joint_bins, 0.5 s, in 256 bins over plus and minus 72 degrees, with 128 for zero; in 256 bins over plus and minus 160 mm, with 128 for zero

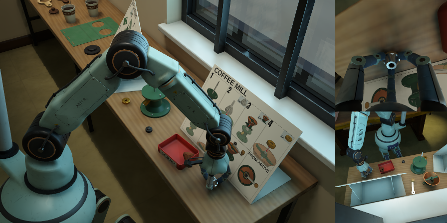R joints 49 31 101 13 41 -81, 304 -386 20, 0 0 -100, 93 38 0, 32, tips 0 -24 146, 22 13 146, -21 12 146. Torso joints 155. Camera -315 -752 988, 54 50 -67, 68 -74 -1

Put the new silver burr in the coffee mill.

128 126 128 127 131 128 32 128 128 128 128 128 128 128 128 128 128
